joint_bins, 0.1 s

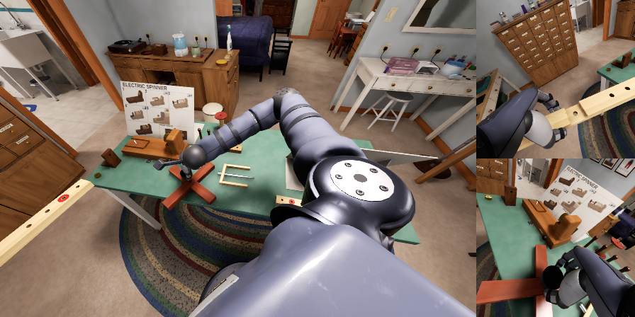R joints 79 46 -107 114 -148 69 -70, 533 -166 103, 6 17 -98, 94 -35 0, 26, tips 15 18 124, 15 73 125, 6 45 63, -10 42 56, -22 42 50. L joints 77 84 -76 129 56 -71 85, 479 341 267, 12 -22 -97, -87 -50 1, 29, tips 16 -22 124, 24 -66 125, 9 -67 124, -10 -43 56, -22 -42 51. Torso joints 748. Base. Head -44 50. Camera 106 -54 655, 46 -45 -77, -69 -72 0

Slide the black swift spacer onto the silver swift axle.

127 128 128 127 126 127 129 28 128 128 128 128 128 128 128 128 128 128 128 128 128 128 128 128 128 128 128 128 128 128 38 128 128 128 128 128 128 128 128 128 128 128 128 128 128 128 128 128 128 128 128 128
